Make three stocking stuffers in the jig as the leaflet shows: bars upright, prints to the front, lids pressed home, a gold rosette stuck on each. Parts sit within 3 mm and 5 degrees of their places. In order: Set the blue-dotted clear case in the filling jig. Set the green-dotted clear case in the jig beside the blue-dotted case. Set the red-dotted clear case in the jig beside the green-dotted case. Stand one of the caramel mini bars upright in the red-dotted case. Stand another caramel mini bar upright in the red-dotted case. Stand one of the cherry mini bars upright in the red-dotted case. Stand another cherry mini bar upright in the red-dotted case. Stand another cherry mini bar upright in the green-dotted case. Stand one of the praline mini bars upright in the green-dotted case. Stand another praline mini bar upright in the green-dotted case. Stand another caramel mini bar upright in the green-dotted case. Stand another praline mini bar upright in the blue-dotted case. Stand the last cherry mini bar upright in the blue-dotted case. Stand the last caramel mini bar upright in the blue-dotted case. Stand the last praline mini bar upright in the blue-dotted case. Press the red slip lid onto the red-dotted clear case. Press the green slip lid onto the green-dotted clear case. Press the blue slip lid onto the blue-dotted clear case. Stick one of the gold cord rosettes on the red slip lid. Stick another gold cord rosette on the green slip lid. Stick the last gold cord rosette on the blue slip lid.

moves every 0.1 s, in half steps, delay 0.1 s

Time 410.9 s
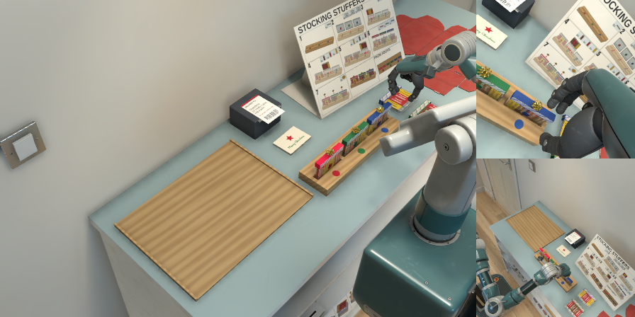C547 R610738535500600501428499570033t514523624i524570625m507571625r490540566l479539560e670722457

hold
hold
hold
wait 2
R496500498
hold
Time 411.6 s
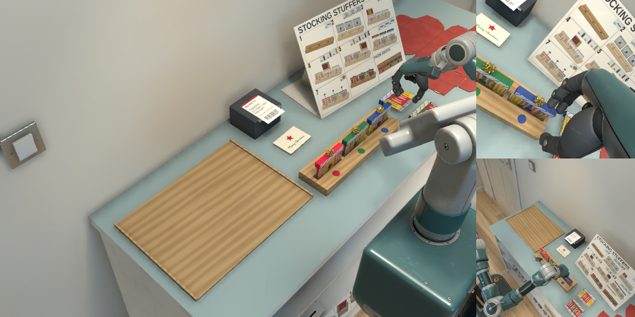C547 R611738533500600500428500570033t514523624i524570625m507571625r490540566l479539560e670723456

R496498498
hold
hold
hold
hold
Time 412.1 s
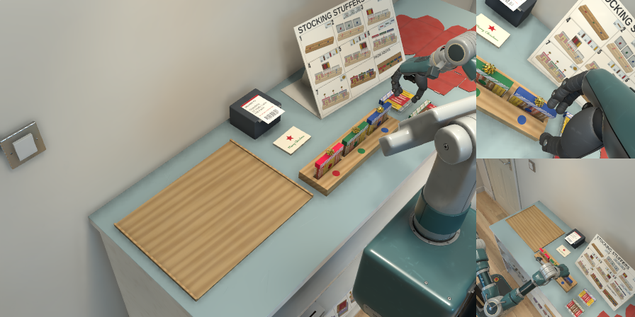C547 R611738533500600500428500570033t514523624i524570625m507571625r490540566l479539560e670723456

hold
hold
hold
hold
hold
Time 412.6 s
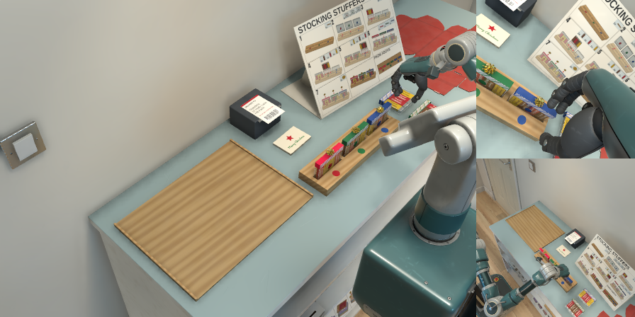C547 R611738533500600500428500570033t514523624i524570625m507571625r490540566l479539560e670723456

done
